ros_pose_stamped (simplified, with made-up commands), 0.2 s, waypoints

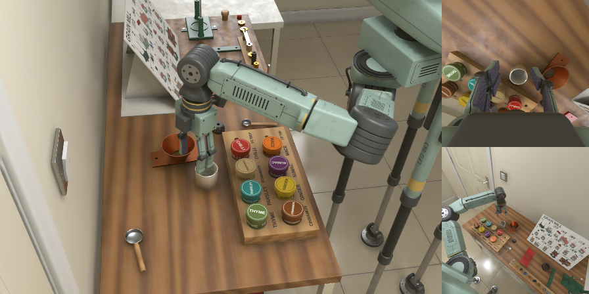R 728 14 990, 8 3 -100, 36 -93 0, 60. Base. Camera 999 794 1817, -29 -66 -70, -92 39 1
pose: {position: {x: 0.7278, y: 0.0136, z: 0.9905}, orientation: {x: -0.982, y: -0.184, z: -0.041, w: 0.005}}
gripper: {position: 0.0605}
base: {forward: 0.0000, left: 0.0000, turn_left: 0.000}

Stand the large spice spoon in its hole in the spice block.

pose: {position: {x: 0.7746, y: 0.0318, z: 0.9855}, orientation: {x: -0.946, y: -0.318, z: -0.060, w: 0.018}}
